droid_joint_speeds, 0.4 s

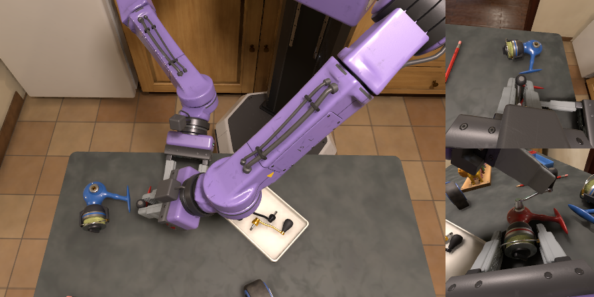R joints 62 22 85 91 -22 51 74, 600 64 23, 81 43 -39, 47 -88 0, 56. L joints 113 9 22 70 50 -35 -91, 673 53 84, 34 -65 -68, -89 -46 0, 17. Torso joints 720. Camera 778 302 713, -39 -30 -87, -60 80 0

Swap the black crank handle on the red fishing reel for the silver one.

[0.00, 0.00, 0.00, 0.00, 0.00, 0.00, 0.00, 0.51, 0.26, 0.31, 0.09, 0.73, 0.07, 0.41, -0.52, 1.00, 0.000]
